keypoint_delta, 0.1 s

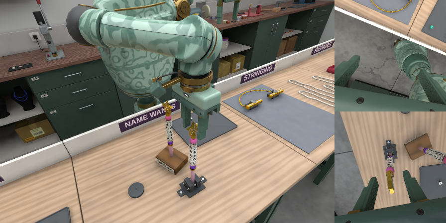R 46 305 343, 0 100 0, -55 0 83, 47. L 277 170 965, 0 100 0, -78 0 -63, 110. Base. Camera 564, -4 59 81, 100 7 0

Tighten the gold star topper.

R499500500522501514480501486 L500500500 B500500500
